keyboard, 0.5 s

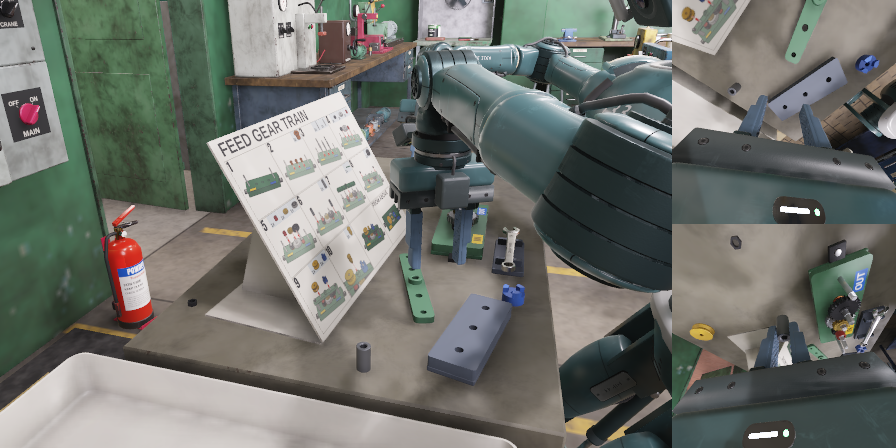R 168 304 1044, -16 93 -34, 91 1 -42, 16. L 118 287 574, 0 100 0, 99 0 17, 46. Base. Camera 1274, -1 39 92, 100 2 0

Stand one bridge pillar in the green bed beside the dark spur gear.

R> d80 r4 s34 q8 x16
